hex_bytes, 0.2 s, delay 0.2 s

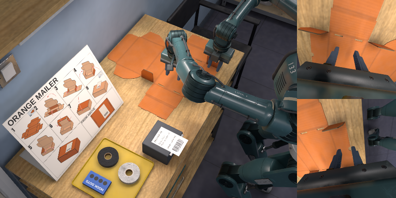R 280 1052 941, -5 100 4, 86 7 -50, 30. L 107 1070 911, -1 100 -1, -86 0 51, 45. Base. Camera 1143, 0 81 59, 100 0 0

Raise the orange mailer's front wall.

6698DC85385A80C80174A8308BF92E8008008004EC800800800
